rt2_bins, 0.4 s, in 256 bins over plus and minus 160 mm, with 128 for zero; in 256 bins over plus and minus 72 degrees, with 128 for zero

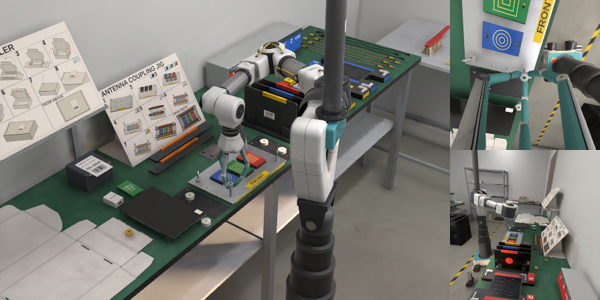R 333 -109 60, 0 0 -100, -86 51 0, 15, tips 0 -15 199, 12 6 199, -12 6 199. Base. Camera -357 1533 1368, 33 -77 -55, -92 -39 0

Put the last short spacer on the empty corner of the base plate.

0 128 128 121 128 128 128 255 128 128 128 128 128 128 128 128 128 128 128 128
